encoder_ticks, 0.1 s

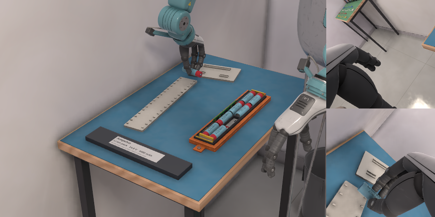R joints -5 72 -53 78 -113 68 -6, 69 -583 58, -3 -1 -100, -95 -30 3, 12, tips 15 31 124, 21 58 125, 4 57 125. L joints 5 6 -65 104 -28 -84 65, 282 -25 134, 0 0 -100, -100 0 0, 96, tips 15 12 123, 21 -106 124, 4 -106 125. Torso joints 489. Base. Camera 957 497 736, -50 -70 -51, -80 60 -3
1997,2870,1443,2941,758,2826,1978,12,15,31,124,21,58,125,4,57,125,2109,2112,1308,3228,1733,1088,2785,96,15,12,123,21,-106,124,4,-106,125,489,0,0,2048

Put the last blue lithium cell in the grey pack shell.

1998,2867,1461,2955,812,2842,2036,0,16,41,121,21,53,124,4,55,124,2109,2112,1308,3228,1733,1088,2785,96,15,12,123,21,-106,124,4,-106,125,489,0,0,2048
